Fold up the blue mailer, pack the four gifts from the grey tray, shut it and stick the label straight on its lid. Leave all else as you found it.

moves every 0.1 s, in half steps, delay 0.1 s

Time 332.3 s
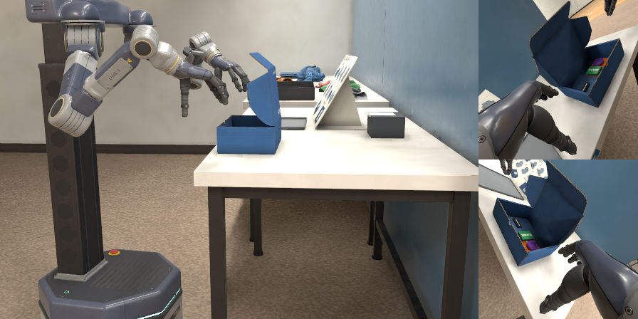C512 R472535609523597512586474544096t515488623i521604625m504607625r488599623l471600605e382539604 L487534718519597482429526565096t515512623i521398626m504394626r488393622l472397603e445526814

R508498493499498497500 L513486498490512493500
R518496487500498496500t500504501i500498500m500496500r500497499l501498501 L524476497481520488500
R524496485503498495500t500506501i500502499m500501500r500497500l500498501 L529472497478522486500
R524496485503498495500t500511502i500501500m500499500r500496500l500497502 L531470496478522486500e477510510
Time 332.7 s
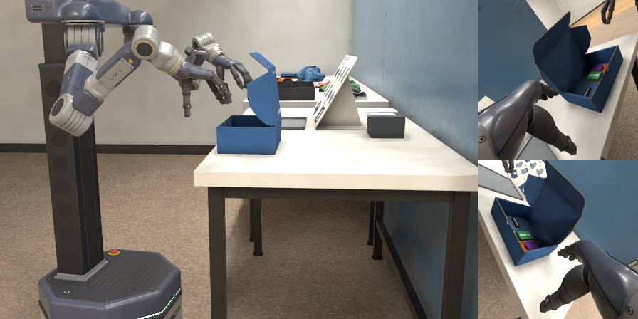C512 R475534607525596513585472545094t515491624i521598627m504603625r488603621l472602604e384538604 L491531717522593472438536569096t515512623i521398626m504394626r488393622l472397603e440529816

R524498485503498495500t499503500i500502499m500495500r500496500l500499501 L532470494476522485500e481508506
R524498485t499503500m500495500r500495500l500498501 L532472494477522484500
R524496488500498496500i500500499m500495500r500496500l500497502 L532472494477520484500
R527496492501498494500t500503500i500497499m500495500r500495500l500498501 L532472494476520485500
